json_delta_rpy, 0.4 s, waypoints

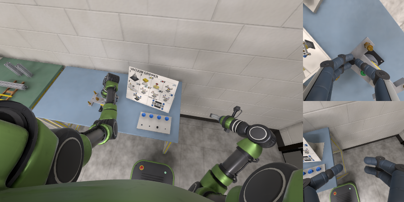R 443 -330 332, 59 -13 -80, -20 -98 1, 44, tips 0 -31 129, 12 30 131, -12 30 131. L 544 405 136, 3 -4 -100, -61 79 -5, 4, tips 0 11 145, 12 -9 147, -12 -11 146. Base. Camera 101 12 969, 51 9 -85, 18 -98 0

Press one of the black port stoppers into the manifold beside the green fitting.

{"right": {"position": {"x": 0.2, "y": -0.2, "z": -0.1}, "rotation": {"roll": 0.2, "pitch": -0.4, "yaw": 0.7}, "thumb": {"thumb_x": 0.0, "thumb_y": 0.2, "thumb_z": 0.0}, "index": {"index_x": 0.0, "index_y": 0.1, "index_z": -0.1}, "middle": {"middle_x": 0.0, "middle_y": 0.1, "middle_z": -0.1}}, "left": {"position": {"x": 0.1, "y": 0.1, "z": -6.8}, "grip": 0.00, "thumb": {"thumb_x": 0.0, "thumb_y": -10.0, "thumb_z": -4.2}, "index": {"index_x": 0.0, "index_y": 8.7, "index_z": -3.2}, "middle": {"middle_x": 0.0, "middle_y": 8.0, "middle_z": -3.1}}, "base": {"forward": -0.5, "left": 0.5, "turn_left": 0.0}}
